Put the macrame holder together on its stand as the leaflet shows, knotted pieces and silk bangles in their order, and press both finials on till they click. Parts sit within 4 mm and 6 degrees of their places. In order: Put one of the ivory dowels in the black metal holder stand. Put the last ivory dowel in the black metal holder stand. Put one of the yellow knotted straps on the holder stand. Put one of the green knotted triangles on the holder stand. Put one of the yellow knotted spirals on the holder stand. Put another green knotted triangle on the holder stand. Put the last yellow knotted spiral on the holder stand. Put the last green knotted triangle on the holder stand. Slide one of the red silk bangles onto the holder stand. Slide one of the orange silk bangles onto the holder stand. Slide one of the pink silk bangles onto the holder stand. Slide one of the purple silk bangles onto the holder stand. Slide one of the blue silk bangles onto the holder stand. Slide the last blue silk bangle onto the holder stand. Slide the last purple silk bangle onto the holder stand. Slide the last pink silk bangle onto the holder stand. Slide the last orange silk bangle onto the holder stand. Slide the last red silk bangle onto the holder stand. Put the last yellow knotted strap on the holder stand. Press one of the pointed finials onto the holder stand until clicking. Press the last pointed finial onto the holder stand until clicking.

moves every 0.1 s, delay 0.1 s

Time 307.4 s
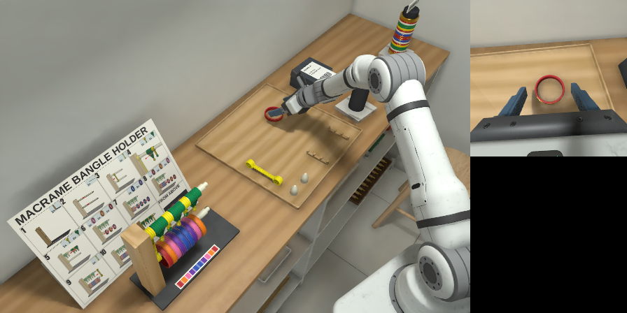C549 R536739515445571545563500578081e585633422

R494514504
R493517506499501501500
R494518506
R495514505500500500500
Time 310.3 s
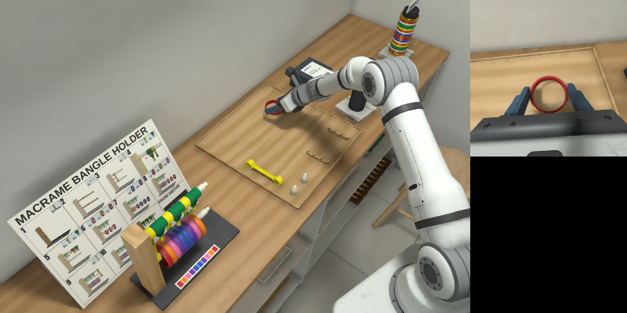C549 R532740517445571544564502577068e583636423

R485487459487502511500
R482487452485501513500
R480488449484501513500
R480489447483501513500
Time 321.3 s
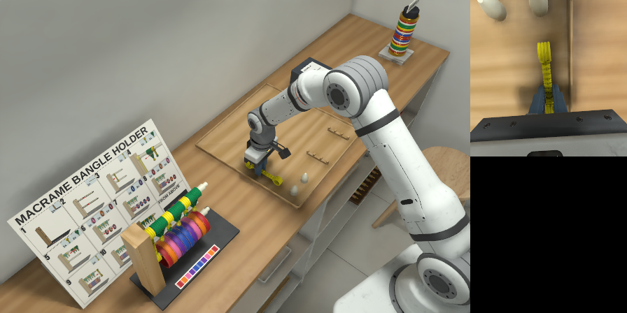C549 R518750450501600500437500422013e556622401

R500499500
R500495500
R500491500
R501485500
R501482500
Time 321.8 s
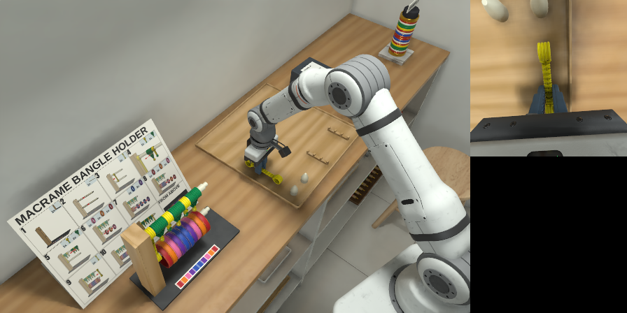C549 R518748450501600500437500422013e557621400

R500483500
R500488500
R500494499
hold
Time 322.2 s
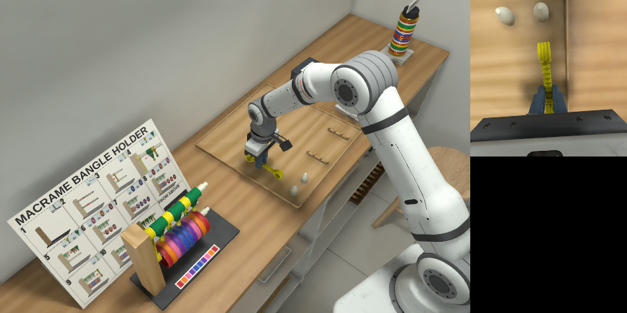C549 R519741450501600500437500422013e559617398

R500499500
hold
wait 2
R498496498502500502500
R495491495505501505500
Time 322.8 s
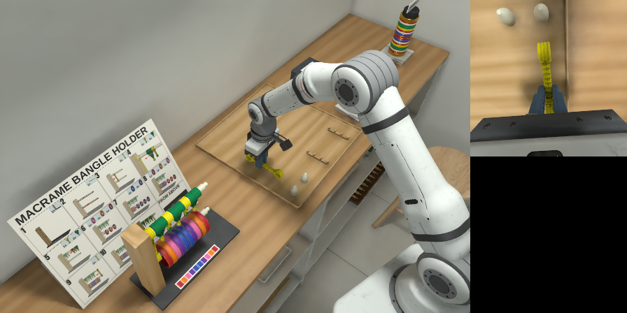C549 R519741450501600500437500422013e559617398

R491486490508501509500
R488483487511501511500
R487482485513500513500
R486483484513500513500
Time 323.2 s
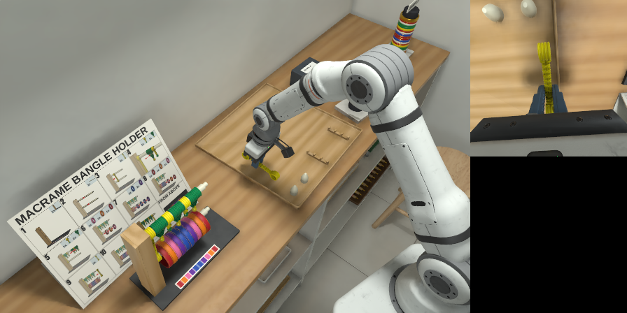C549 R514735446488598513436503423013e561609392

R487484484512501513500
R486485484512501514500
R487486484513500514500
R487486483513500514500
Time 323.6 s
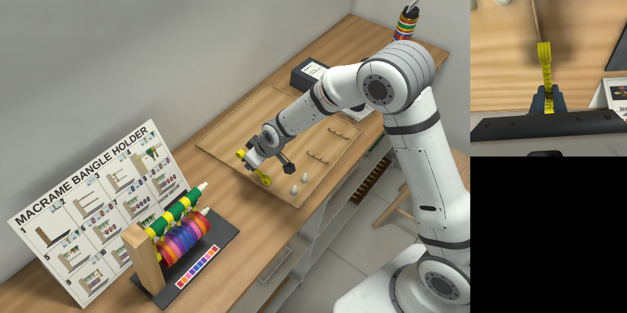C549 R509728440470590531435504424013e564601382

R486487483512500514500
R485487481511500514500
R487487482512500514500
R488486482512500515500
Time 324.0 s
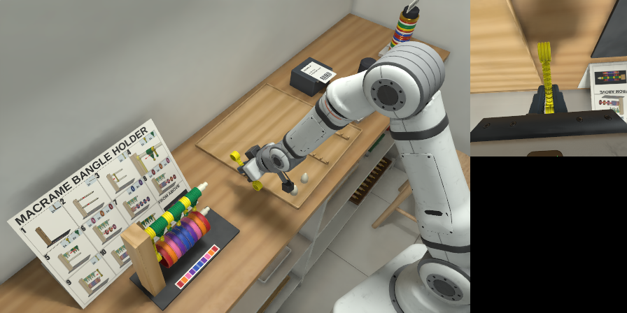C549 R503723432453575546434505425013e564598375

R488486482512499515500
R488487482511499515500
R488487482511499515500
R489487481512499515500
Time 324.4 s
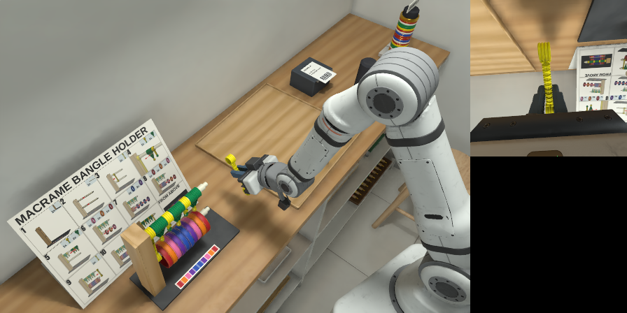C549 R498717425439555557433503426013e561598371

R490487481512499515500
R490486481511499515500
R490487482511499515500
R490487481512499515500
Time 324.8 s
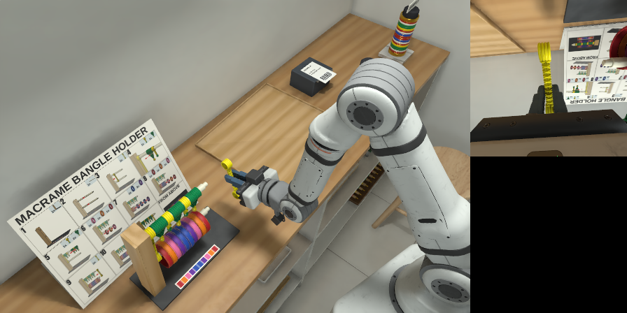C549 R494711417429531563434502425013e553601370

R490488481512499515500
R491489482511499514500
R494491486509499511500
R496494491506499508500
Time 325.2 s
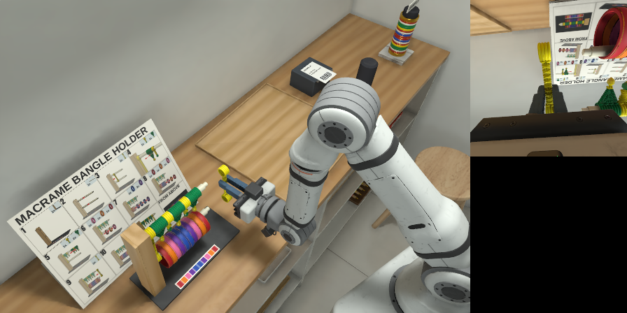C549 R490707409425506565434501424013e542609368

R498497495
R499499499501500502500
R500500500
hold
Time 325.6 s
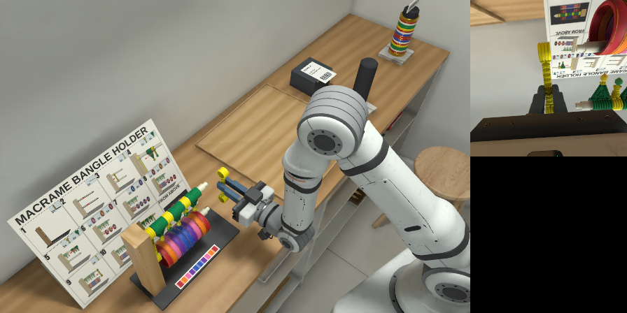C549 R489705407424499565435500424013e538613367

R499500500
R496500499
R491499496501501500500
R487499492
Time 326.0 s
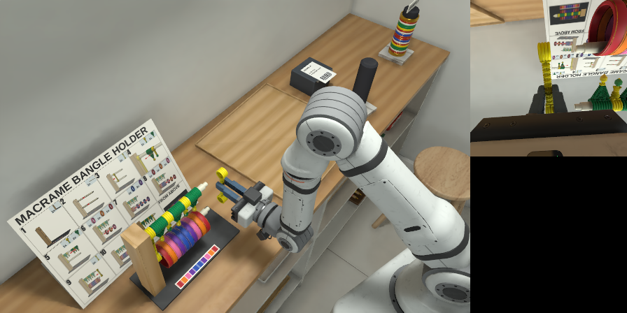C549 R488706407424499565435500424013e538613367

R484499488
R486499487
R488500488
R490500488
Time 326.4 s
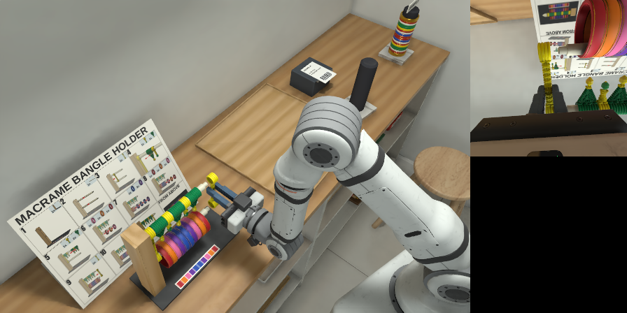C549 R482705402425498566434501425013e535614362

R491500489
R492499491
R493499492
R496499495
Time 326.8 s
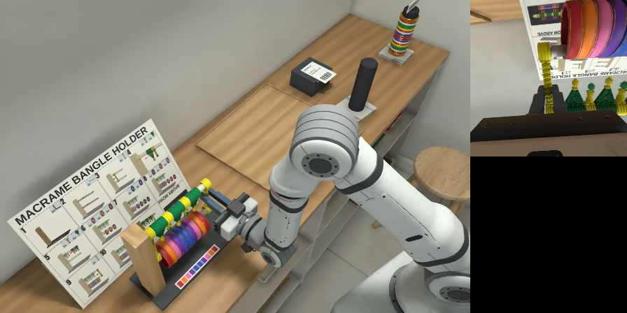C549 R478705398425498566434501425013e534614357

hold
hold
hold
R501500500
R504500504
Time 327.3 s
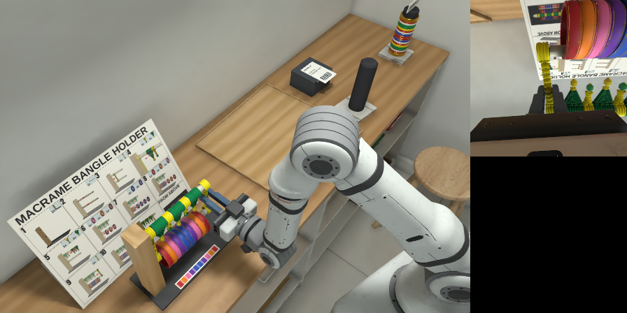C549 R478705398425499566434502425013e533614356

R508500509
R511499513
R512499513
R512500512
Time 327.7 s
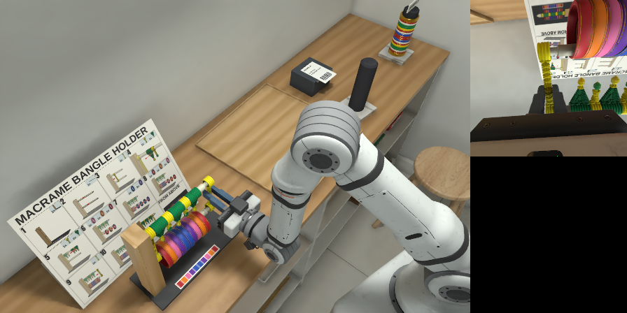C549 R481705401425498566434500425013e535613360

R513500511
R513501511
R512501508
R510501504
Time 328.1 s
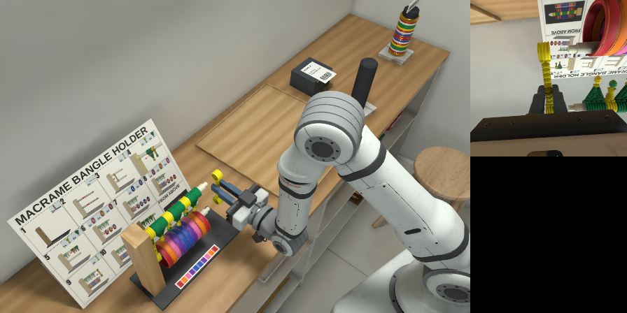C549 R486705406425498566434500425013e537613365

R507500501
hold
hold
hold
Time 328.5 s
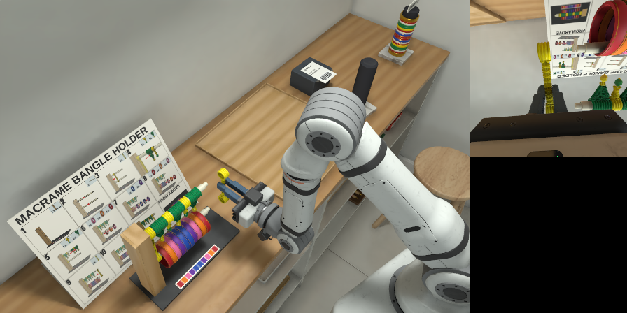C549 R489706407425498566434501425013e538613367

R495499499
R491499497
R486499492
R484499488
R485499487
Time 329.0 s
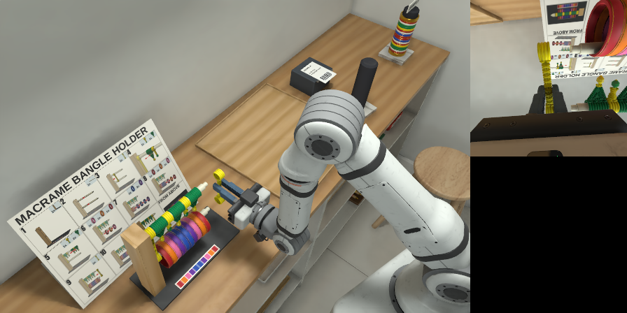C549 R486705406425498566434500425013e537613365

R488499488
R490499489
R491499489
R493500491
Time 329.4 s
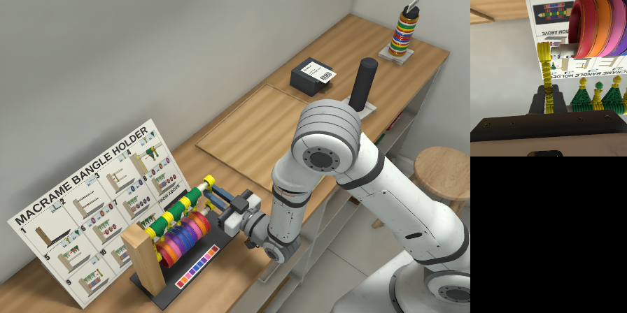C549 R480705400425498566434501425013e535613359

R494500492
R496500495
hold
R497500497498499501500
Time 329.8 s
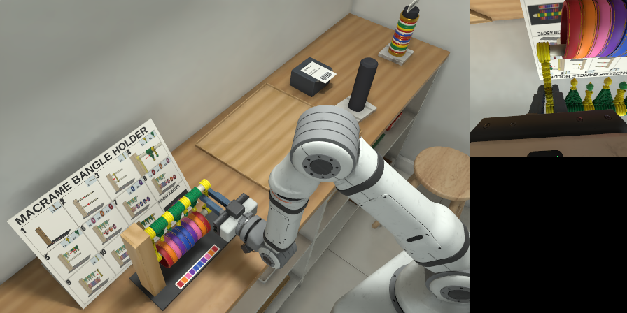C549 R478705398425498566434502425013e534614356

hold
hold
R501499500
R504499504
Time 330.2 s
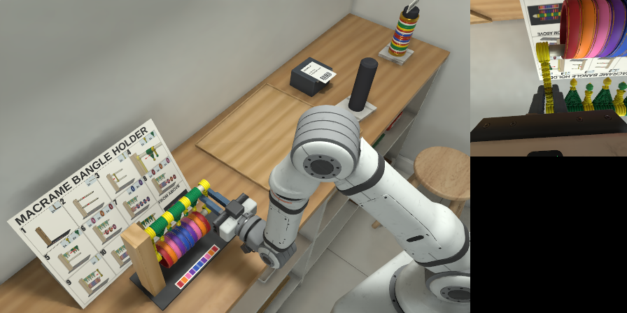C549 R478705398425499566434502425013e534613356

R508500509
R511500512
R512500513
R513500512
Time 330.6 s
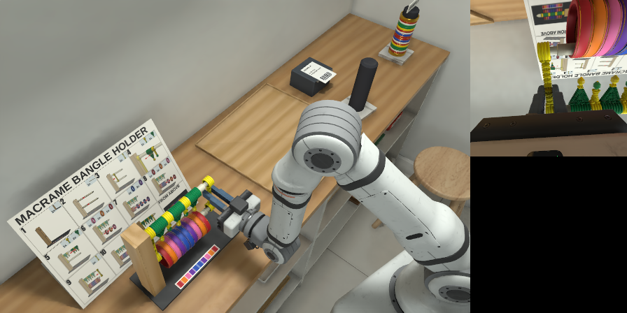C549 R481705401425499566434500425013e535613360

R513500512
R513500511
R512501507
R510501503
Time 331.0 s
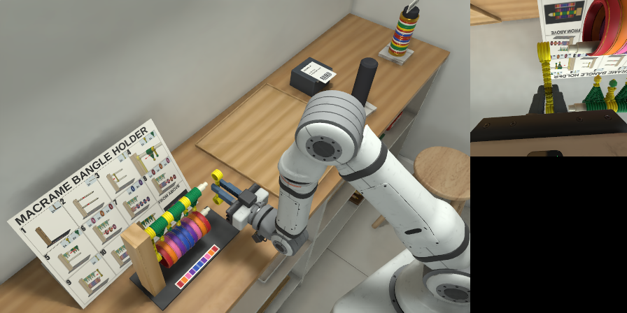C549 R486705406425499566434500425013e537613365

R506500501
R502500501
hold
R500500500
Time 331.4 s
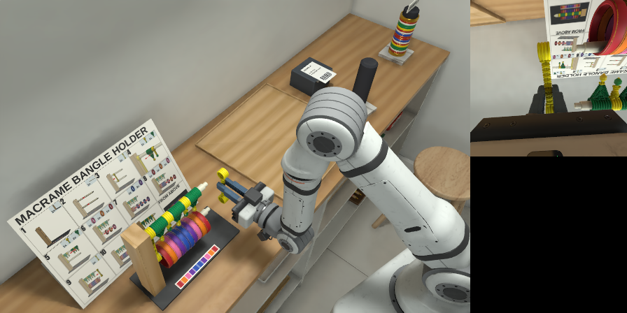C549 R489705407425499566434500425013e538613367

hold
R496499499
R491499497
R486498493
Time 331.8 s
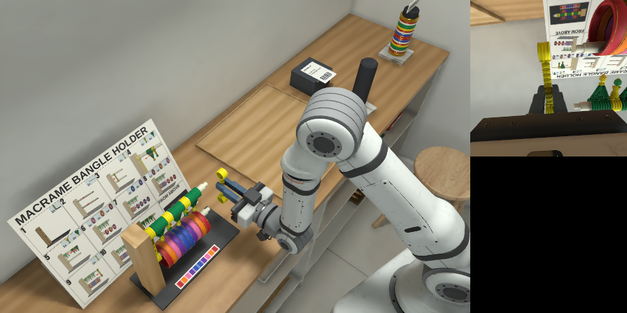C549 R488705407425499566434500425013e538613366

R484498489
R485499487499500499500
R488500488
R490500489
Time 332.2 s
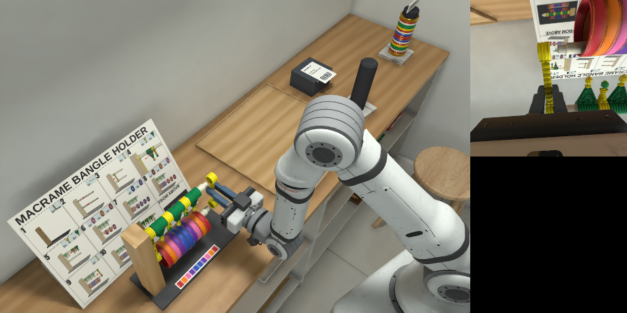C549 R482705403425499566434500425013e536613361

R491500489
R492500491
R494499492
R496499495
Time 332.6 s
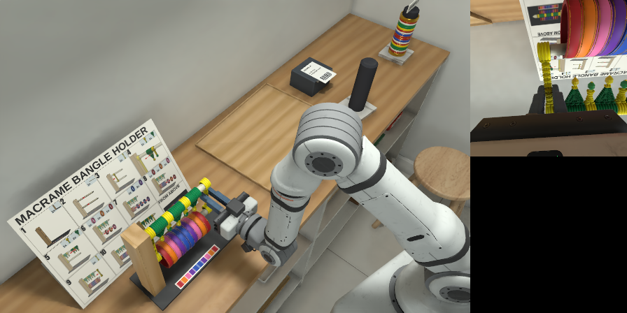C549 R478705399425500566434501425013e535613357

hold
hold
hold
R501500501
R504500505
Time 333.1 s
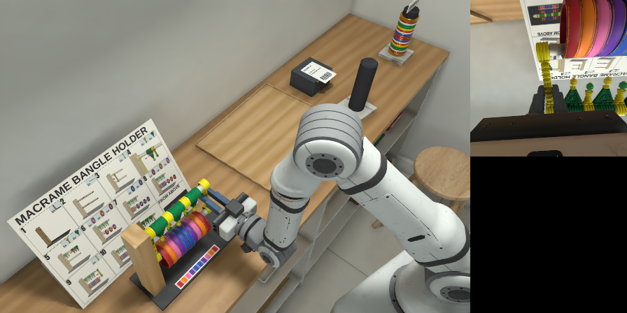C549 R478705398425500566434502425013e535612356

R508500509
R511500512
R512500512
R513500512
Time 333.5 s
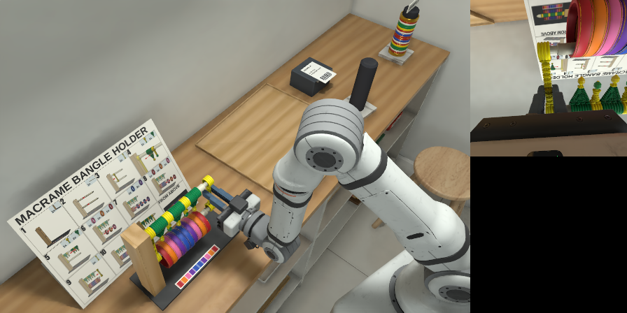C549 R481705401425500566434500425013e536612359

R513500512
R513500511
R513501507
R511501503
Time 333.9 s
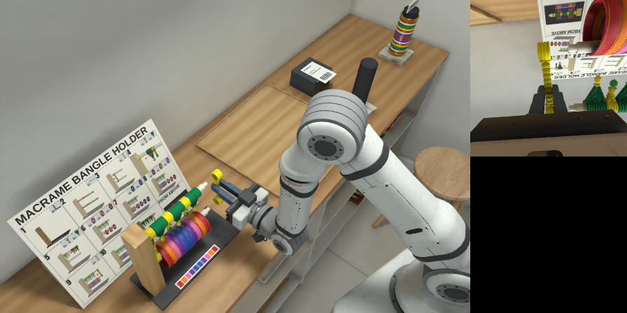C549 R486705406425500566434500425013e538612365

R506501501
R502500500
hold
hold
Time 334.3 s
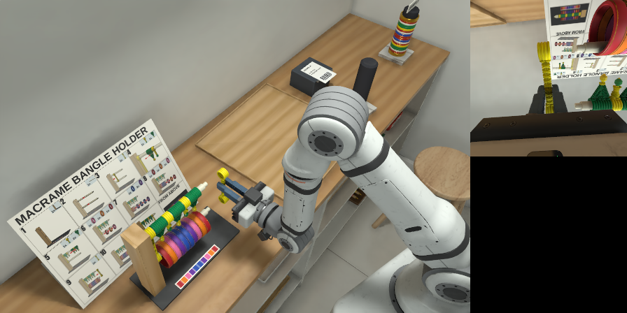C549 R489705407425500566434500425013e538612366

R496500498
R491500496
R487499492
R485499489
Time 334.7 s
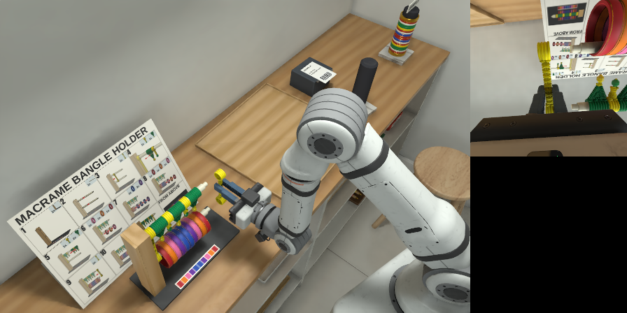C549 R487705406425500566434500425013e538612365

R486499487
R489500487
R491500489
R491500489
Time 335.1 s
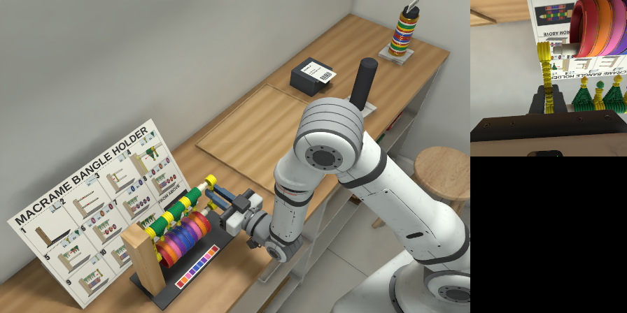C549 R481705401425500566434500425013e536612360

R492499491
R493499492
R496499495
hold
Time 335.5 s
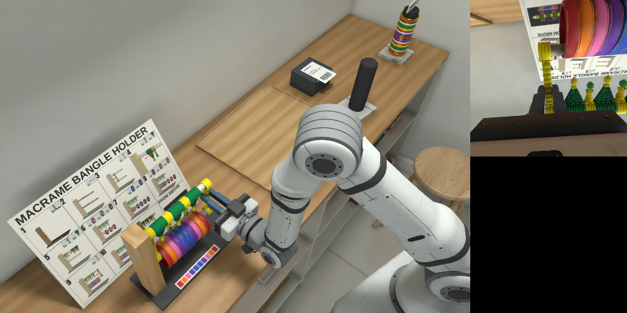C549 R479705398426500567433499426013e534613356

hold
hold
R500500500
R503500504
R507500508
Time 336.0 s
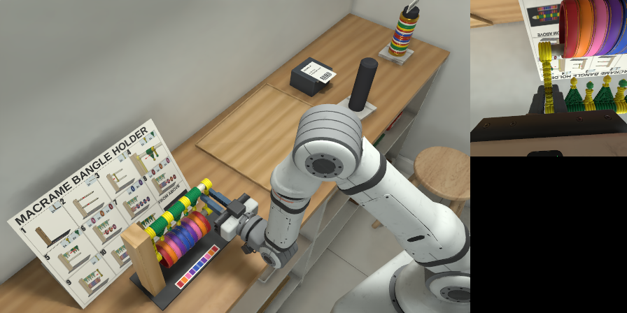C549 R479705398425500566434499425013e534613356

R511499512
R512499513
R512500512
R513500511
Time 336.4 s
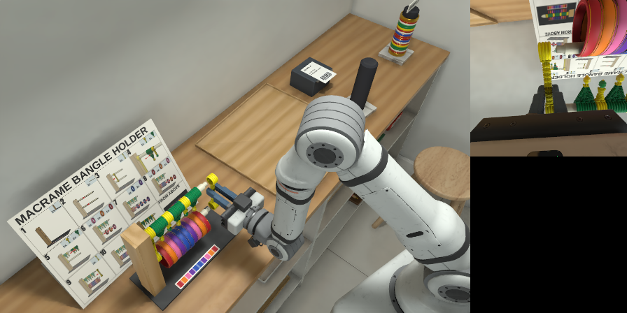C549 R483705403425500566434500425013e536612361

R513500511
R512500508
R510501505
R506501502
